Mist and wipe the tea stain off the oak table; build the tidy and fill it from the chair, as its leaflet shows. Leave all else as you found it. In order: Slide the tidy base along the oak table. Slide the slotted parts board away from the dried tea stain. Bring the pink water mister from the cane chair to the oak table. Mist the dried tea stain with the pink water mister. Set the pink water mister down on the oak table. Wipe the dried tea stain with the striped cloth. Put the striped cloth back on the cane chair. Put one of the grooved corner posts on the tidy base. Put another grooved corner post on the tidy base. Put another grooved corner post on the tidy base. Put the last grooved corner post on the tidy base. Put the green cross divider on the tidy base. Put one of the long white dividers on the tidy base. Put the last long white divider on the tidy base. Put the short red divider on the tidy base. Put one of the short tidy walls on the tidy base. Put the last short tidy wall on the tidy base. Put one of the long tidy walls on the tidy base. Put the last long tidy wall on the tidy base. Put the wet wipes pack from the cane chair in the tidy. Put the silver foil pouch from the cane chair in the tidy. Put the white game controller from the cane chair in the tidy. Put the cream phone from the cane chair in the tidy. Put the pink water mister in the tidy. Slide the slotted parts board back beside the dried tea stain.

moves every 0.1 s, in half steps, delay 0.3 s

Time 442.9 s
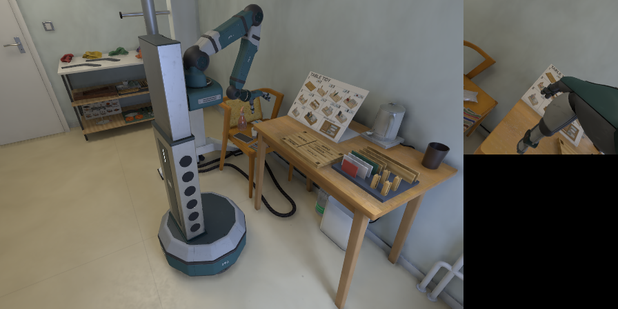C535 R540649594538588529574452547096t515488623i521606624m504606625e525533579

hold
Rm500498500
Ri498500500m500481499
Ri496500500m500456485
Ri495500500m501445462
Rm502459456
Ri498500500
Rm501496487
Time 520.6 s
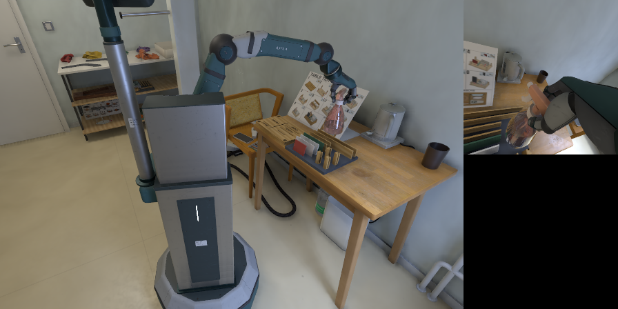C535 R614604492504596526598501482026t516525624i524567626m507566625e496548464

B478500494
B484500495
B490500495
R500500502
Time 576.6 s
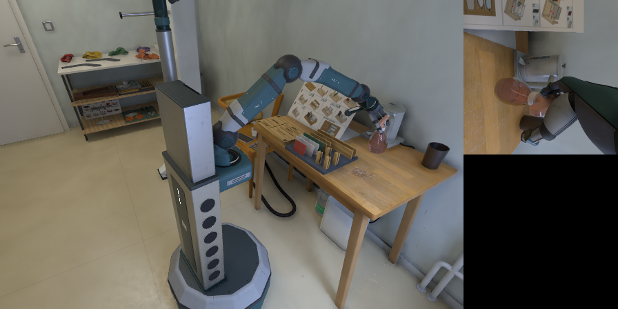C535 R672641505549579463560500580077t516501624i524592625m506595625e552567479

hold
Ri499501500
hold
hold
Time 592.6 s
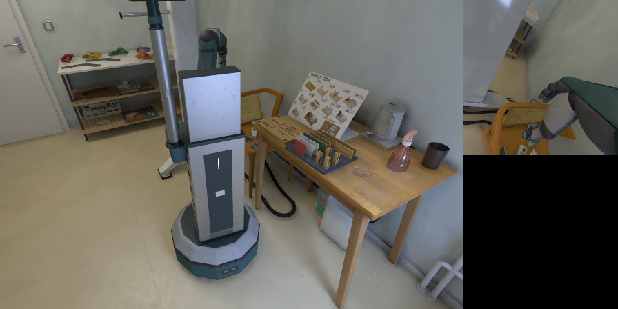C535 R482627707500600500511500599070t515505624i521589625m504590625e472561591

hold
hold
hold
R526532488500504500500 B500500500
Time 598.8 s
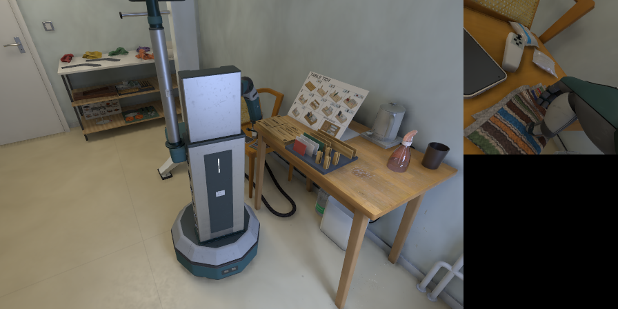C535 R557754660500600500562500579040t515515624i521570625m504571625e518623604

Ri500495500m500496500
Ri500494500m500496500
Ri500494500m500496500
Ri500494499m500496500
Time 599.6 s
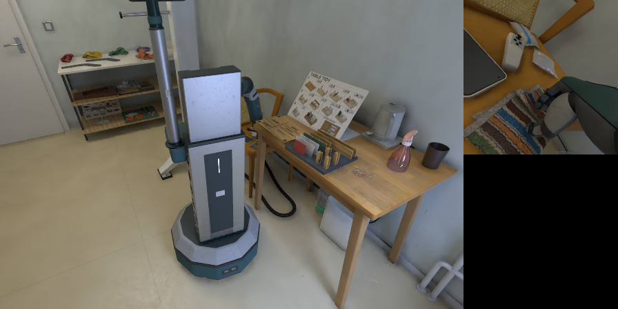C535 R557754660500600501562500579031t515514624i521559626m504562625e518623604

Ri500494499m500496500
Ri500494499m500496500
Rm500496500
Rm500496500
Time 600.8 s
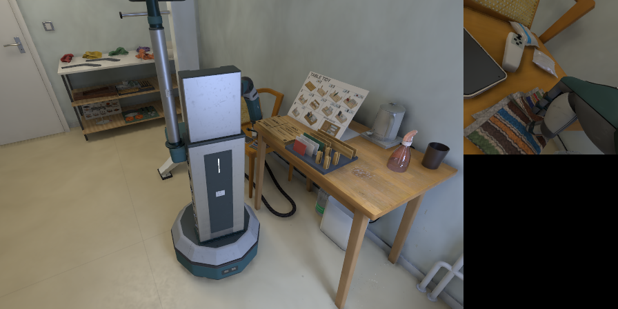C535 R557755659500600500562500579015t515518624i521547624m504548625e518623604

Rt503526492m500491497
Rt502527492
hold
Rt502528491
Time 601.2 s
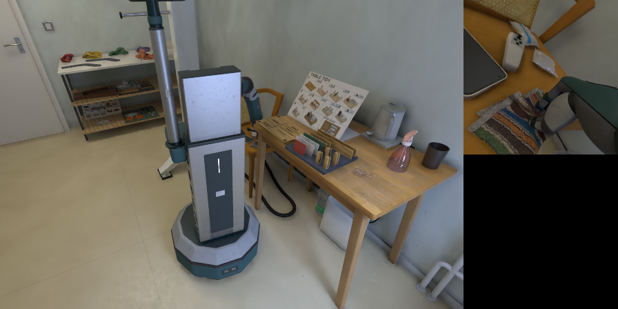C535 R557755659500600500562500579005t515525624i521545624m506547624e518623604

hold
R500500500i497485492
R500486500
R498466500t502528491
R500438500
R500420500
R500410500
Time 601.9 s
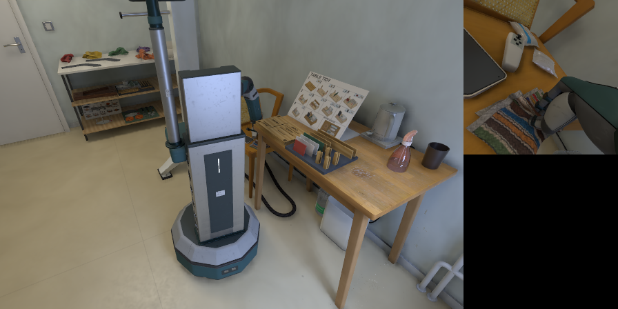C535 R557753659500600500562500579005t516526624i521545624m505546625e518620604

R500410500
R500412500
R500418500
R500448500
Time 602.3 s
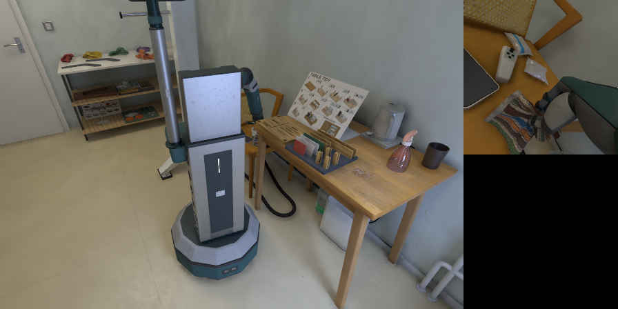C535 R557736659500600501562499579005t516526624i521546624m505546625e516603602

R500480502
hold
hold
hold
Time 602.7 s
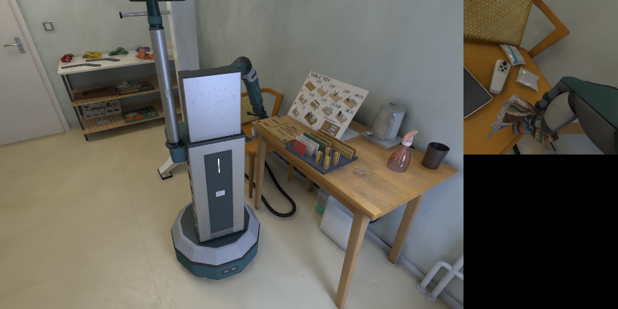C535 R557722659500600500562500579005t516526624i521546624m505546625e514594599

hold
hold
hold
hold
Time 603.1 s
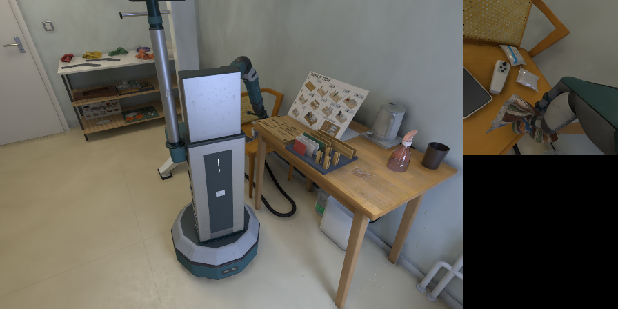C535 R557722659500600500562500579005t516526624i521546624m505546625e514594599

hold
hold
hold
hold
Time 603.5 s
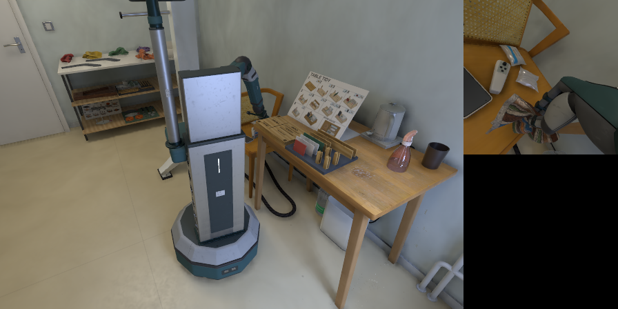C535 R557722659500600500562500579005t516526624i521546624m505546625e514594599

hold
hold
hold
hold
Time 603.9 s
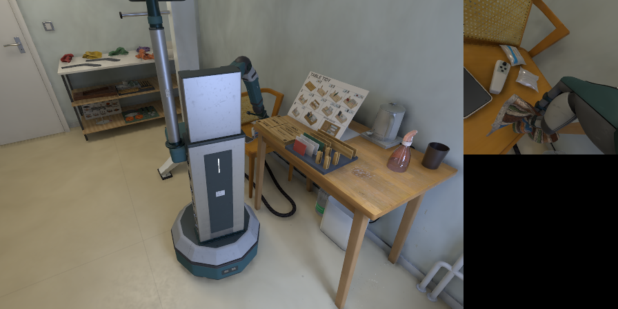C535 R557722659500600500562500579005t516526624i521546624m505546625e514594599

hold
hold
hold
hold
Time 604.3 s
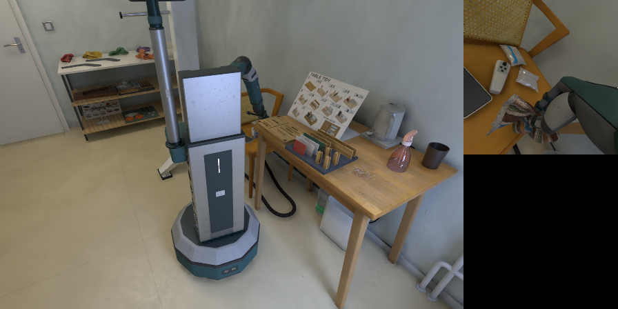C535 R557722659500600500562500579005t516526624i521546624m505546625e514594599

hold
hold
R462498486500494500500
R424498473500490500500
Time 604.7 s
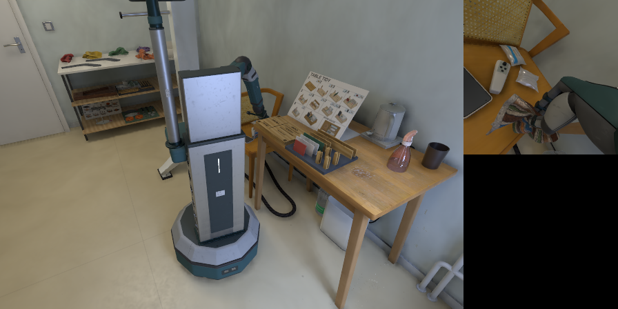C535 R557722659500600500562500579005t516526624i521546624m505546625e514594599

R404498467500488500500
R404502467500488500500
R406502465500488500500
R406500463500488500500
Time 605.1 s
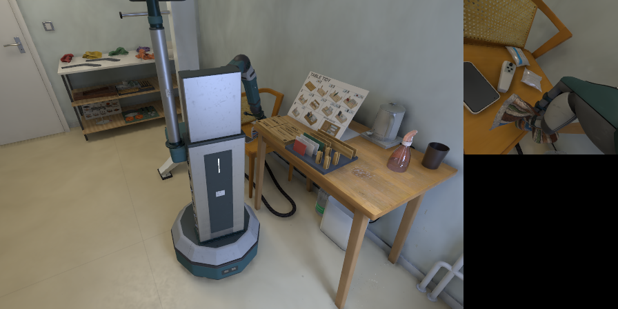C535 R547722656500600500558500581005t516526624i521546624m505546625e510589600

R406500461498488502500
R408500459498488502500
R409500453500486500500
R411500449500486500500
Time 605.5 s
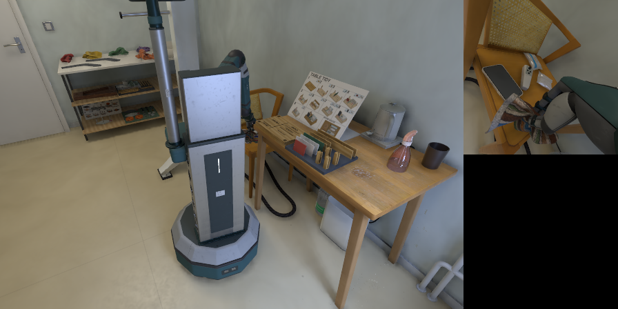C535 R530722649501600500552499586004t516526624i521546624m505546625e505585601

R413500447500486500500
R413502445500486502500
R415500443500486502500
R421500445498486502500
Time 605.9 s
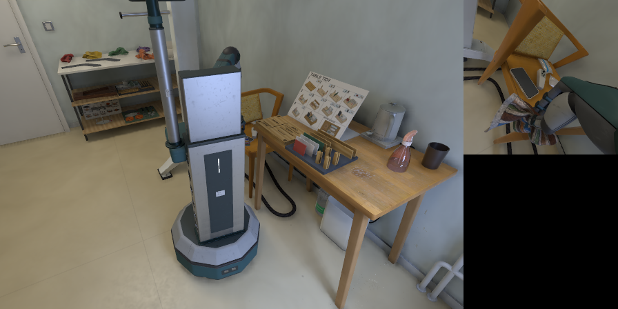C535 R511722639501600500543499590004t517526624i521546624m505546625e498582602

R450500467500490500500
R478502488
hold
R498500502498500502500
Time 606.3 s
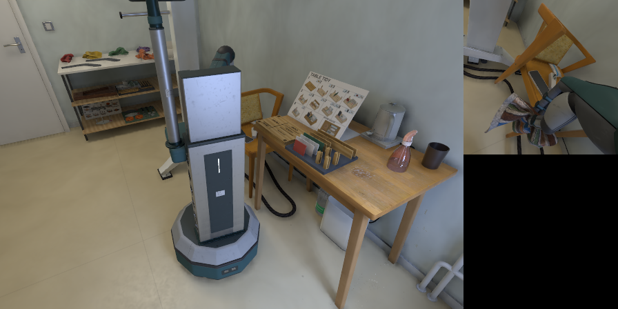C535 R495722627500600500534500594004t517527624i521546624m505546625e491582605

hold
hold
hold
B498500500
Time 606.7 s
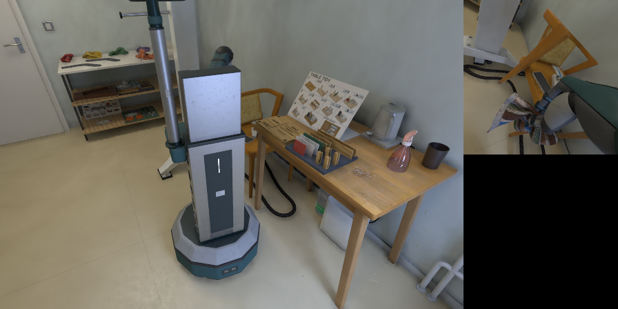C535 R492722625500600500533500595004t517527624i521546624m505546625e489582606

B492500499
B483500498
B473500497
B463500497
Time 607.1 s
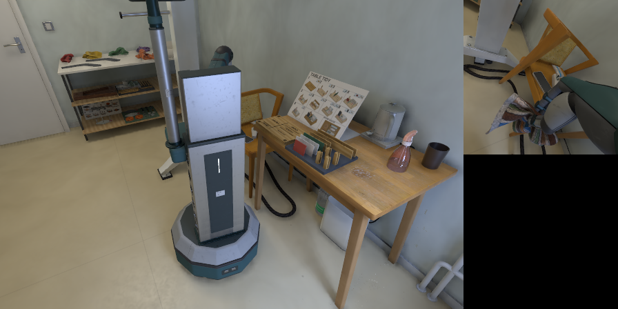C535 R492722625500600500533500595004t517527624i521546624m505546625e490582605

B455500496
B447500495
B441500493
B435500493
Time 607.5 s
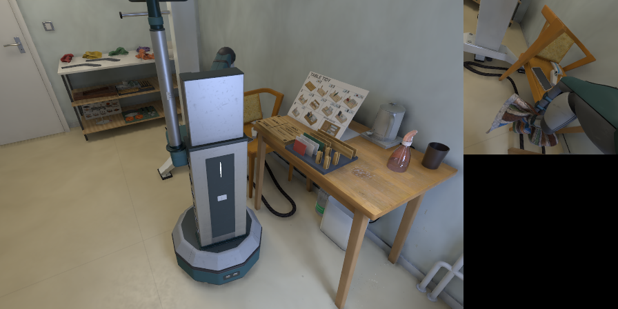C535 R497722613500600500533500594004t517527624i521546624m505546625e495582591

B432501492
B429501492
B428501493
B428500495
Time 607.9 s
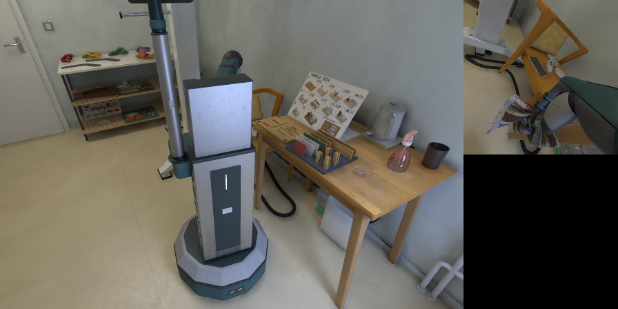C535 R505722592500600500535500594004t517526624i521546624m505546625e502582573

B430500494
B434500493
B439501492
B445501494
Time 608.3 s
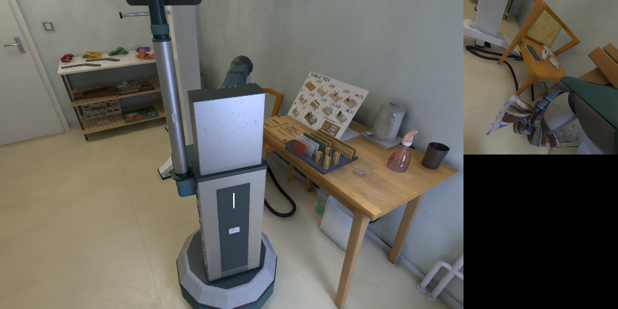C535 R517722563500600500537500593004t517526624i521546624m505546625e513582544

B451500496
B459500498
B468500497
B479500497
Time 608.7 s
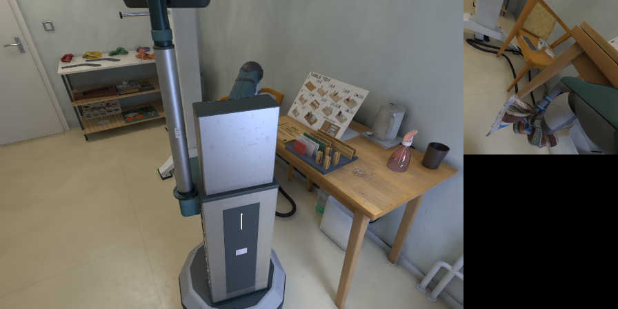C535 R527722535500600500539500592004t517526624i521546624m505546625e523582514

B489500499
hold
hold
hold
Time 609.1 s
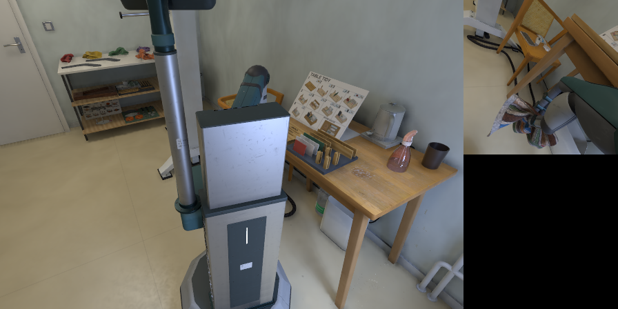C535 R531722524500600500539500592004t517526624i521546624m505546625e526582505

hold
hold
hold
hold
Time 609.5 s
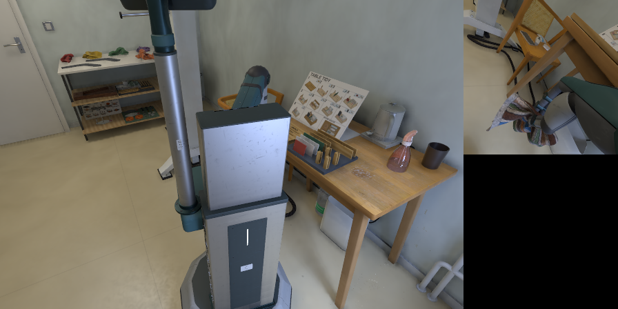C535 R531722523500600500539500592004t517526624i521546624m505546625e527582504

R512456500500504500500
R526412502500506500500
R532390502500508500500
R532392502500508500500
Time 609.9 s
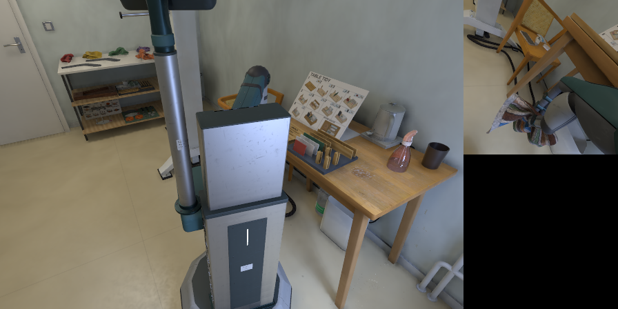C535 R531722523500600500540501592004t517526624i521546624m505546625e526579502

R532392502500508500500
R532390502500508500500
R532392502500508500500
R534392504500508500500
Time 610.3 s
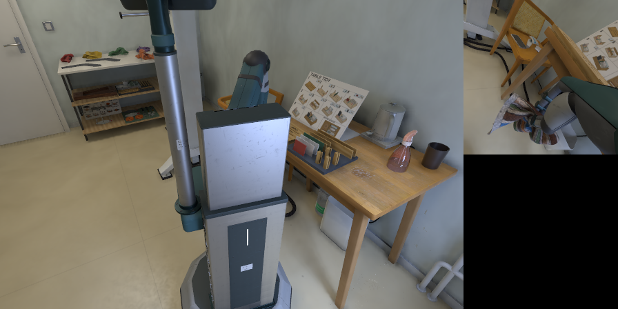C535 R537699524500600500545500589004t517526624i521546624m505546625e521557482

R534392502498508500500
R534392502498508500500
R532392502500508500500
R534392504500508500500
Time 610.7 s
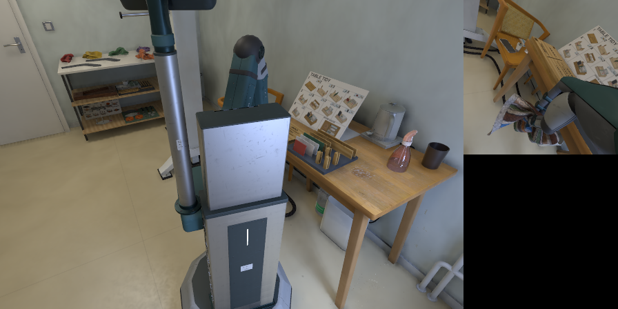C535 R543680524500600500549500587004t516526624i521546624m505546625e514547465

R534392502500506500500
R534392502498506500500t502528491
R534392502498506500500
R534392502500506500500
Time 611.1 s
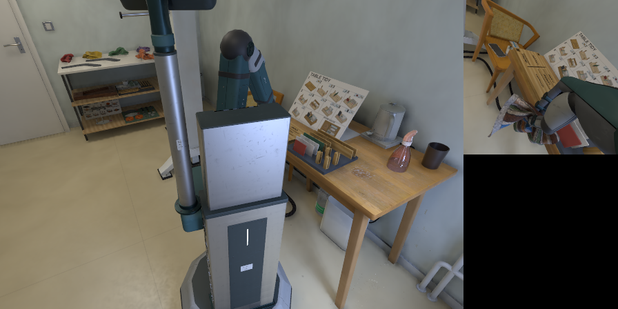C535 R549657525500600500554500584004t516526624i521546624m505546625e504541446

R538394500500508500500
R546400495500510500500
R562412487500514500500
R578428479500518500500
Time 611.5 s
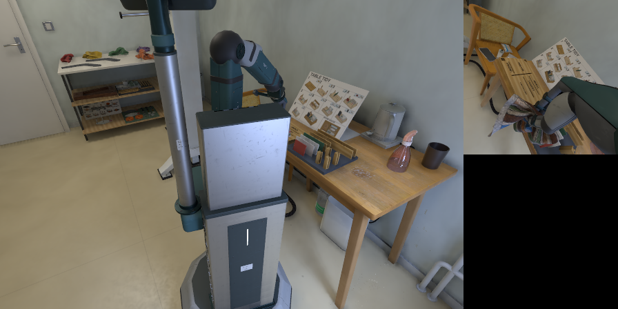C535 R556634525500600500558500581004t516527624i521546624m505546625e497541436

R594454469500522500500
R604476459500524500500
R607492453500526500500
R607498447500526498500
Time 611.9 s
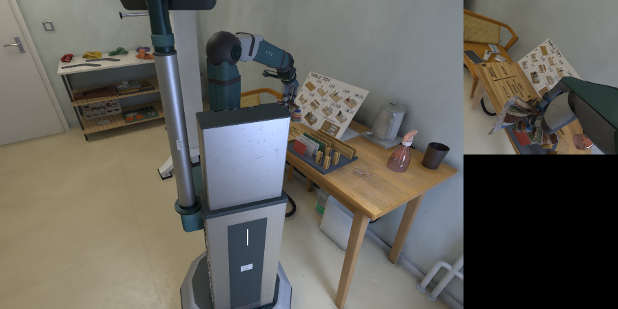C535 R570614523499600500567500574004t516527624i521546624m505546625e497541436

R605502441500524498500
R601502435500524498500
R599502429500524498500
R595504425500524498500
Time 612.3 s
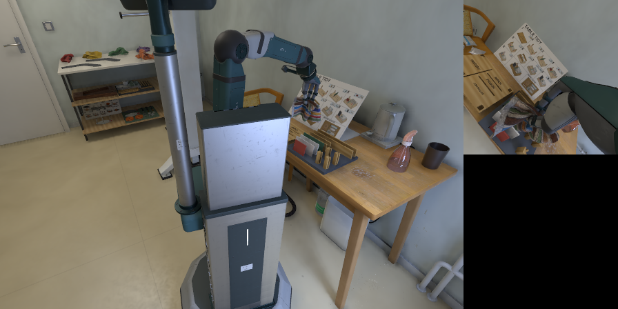C535 R591612514499600500580500560004t515527624i521546624m505546626e503541441

R593508423500524498500
R591516425500522498500
R589532429500520498500
R585550433500518498500
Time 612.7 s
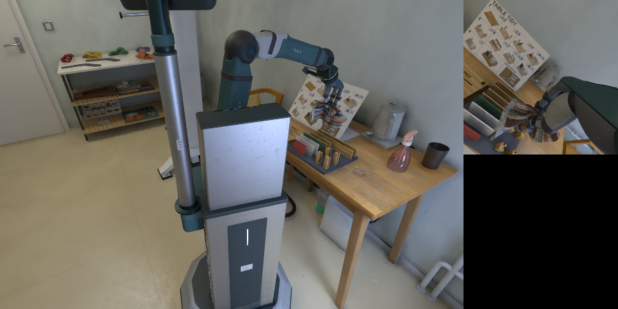C535 R611612500499600500589500546004t514527624i521546624m505547626e512542443

R579566441500516500500
R571578451500512500500
R566588459500510498500
R560594463500508498500
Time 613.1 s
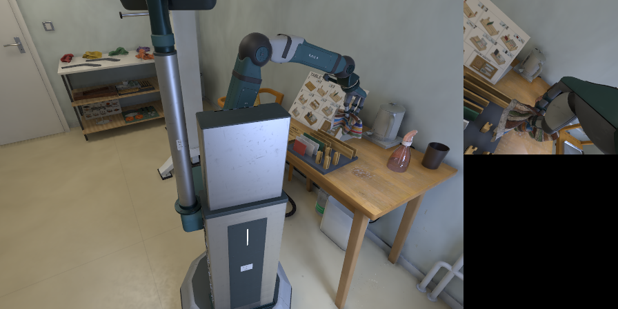C535 R626618489500600501594500534004t513527624i521545624m506547626e520544445

R558596467500508498500
R556592469500508498500
R534560480
R512524492
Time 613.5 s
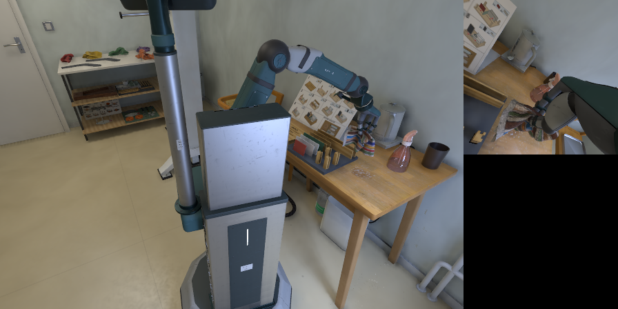C535 R641637480499600500597501526004t513527624i521545624m506547626e538551447

hold
hold
hold
R500500498
